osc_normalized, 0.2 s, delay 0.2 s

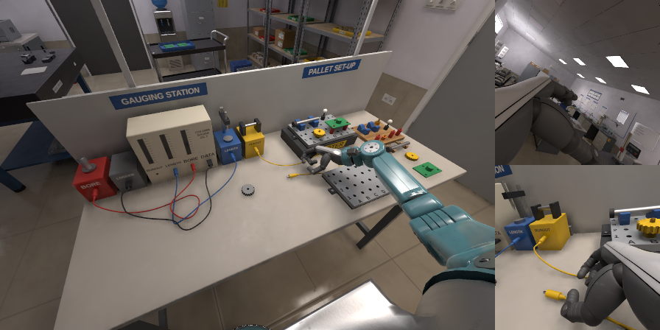R 514 -417 36, 8 76 -64, 99 -11 -1, 12, tips 18 27 106, 17 66 108, 7 43 74. L 143 417 633, 99 12 -4, 10 -92 -37, 96, tips 15 12 123, 21 -106 124, 4 -106 125. Base. Head -22 45. Camera 134 -31 543, 66 -27 -71, -38 -93 0

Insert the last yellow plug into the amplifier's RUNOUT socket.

[0.000, 0.086, -0.088, -0.023, -0.001, -0.010, 0.79, 0.003, 0.014, 0.004, 0.008, -0.018, 0.000, 0.000, 0.000, 0.000, 0.000, 0.000, 0.000, 0.000, 0.000, 0.000, -1.00, 0.000, 0.000, 0.000, 0.000, 0.000, 0.000, 0.000, 0.000, 0.000, 0.000, 0.000, 0.000, 0.000, 0.000]
